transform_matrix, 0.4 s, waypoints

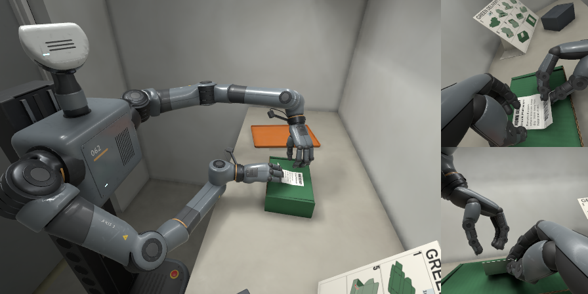R 621 195 956, 69 53 -50, 73 -44 53, 0, tips 17 43 123, 24 54 124, 6 53 125, -13 50 121. L 678 241 983, -7 -3 -100, -46 89 0, 31, tips 17 -23 123, 26 -70 125, 6 -70 125, -15 -70 121. Base. Camera 554 -488 1483, -18 83 -53, 98 19 -3
right matrix: -0.056 0.726 0.685 0.621 0.724 -0.443 0.529 0.195 0.687 0.526 -0.501 0.956; gripper: 0.000; thumb: 0.017 0.043 0.123; index: 0.024 0.054 0.124; middle: 0.006 0.053 0.125; ring: -0.013 0.050 0.121
left matrix: -0.883 -0.464 -0.070 0.678 -0.462 0.886 -0.032 0.241 0.077 0.004 -0.997 0.983; gripper: 0.031; thumb: 0.017 -0.023 0.123; index: 0.026 -0.070 0.125; middle: 0.006 -0.070 0.125; ring: -0.015 -0.070 0.121
base: 0.000 0.000 0.000

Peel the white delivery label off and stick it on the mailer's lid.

right matrix: -0.055 0.728 0.684 0.621 0.725 -0.442 0.528 0.194 0.687 0.524 -0.504 0.955; thumb: 0.018 0.048 0.121; index: 0.024 0.051 0.123; middle: 0.006 0.048 0.123; ring: -0.013 0.050 0.120
left matrix: -0.882 -0.467 -0.063 0.680 -0.466 0.884 -0.039 0.212 0.074 -0.005 -0.997 0.944; gripper: 0.030; thumb: 0.016 -0.023 0.123; index: 0.025 -0.070 0.125; middle: 0.006 -0.071 0.125
base: 0.000 0.000 -0.001
